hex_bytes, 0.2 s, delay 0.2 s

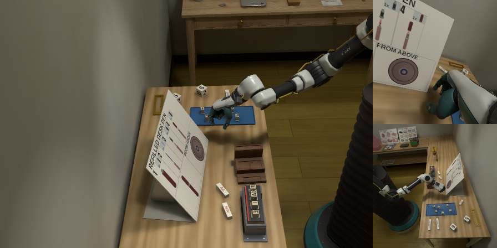R 73 1137 1309, -13 97 -19, -91 -4 41, 20, tips 15 22 124, 15 72 125, 6 43 74, -10 40 66, -22 39 59. Base. Camera 1237, -3 65 76, 100 5 0

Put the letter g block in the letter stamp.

5C887D7EA7EC7B8896C9C800800800800800800800800800800800800800800800800800800
